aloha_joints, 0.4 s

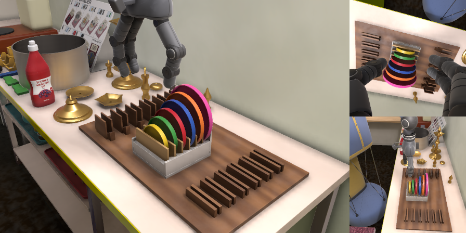R joints 121 23 -112 117 -70 21 53, 643 -24 234, 0 0 -100, -64 77 0, 89, tips 0 -56 176, 15 54 178, -15 55 178. Torso joints 558. Camera 580 -655 471, 16 87 -47, 98 -18 0
[2.113, 0.403, -1.950, 2.044, -1.213, 0.371, 0.923, 0.58, 0.000, -0.056, 0.176, 0.015, 0.054, 0.178, -0.015, 0.055, 0.178, 0.558]

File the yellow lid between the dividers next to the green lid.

done
